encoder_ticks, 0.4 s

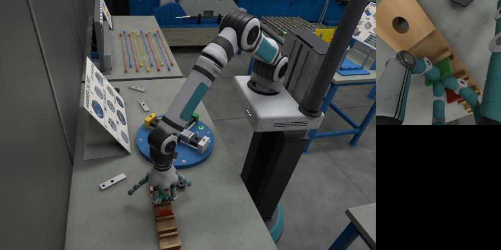R joints -37 49 88 5 41 -62, 536 379 47, -1 7 -100, -9 99 7, 5, tips 0 -10 132, 105 -34 136, 6 9 132, -6 9 133, -105 -34 135. Torso joints 748. Base. Camera 602 956 835, -17 -76 -62, -98 16 8
1627,2605,3047,2109,2517,1343,5,0,-10,132,105,-34,136,6,9,132,-6,9,133,-105,-34,135,748,0,0,2048

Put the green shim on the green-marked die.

1645,2518,3129,2097,2527,1549,0,0,5,118,96,-31,142,-3,-4,119,3,-4,118,-95,-31,142,748,0,0,2048
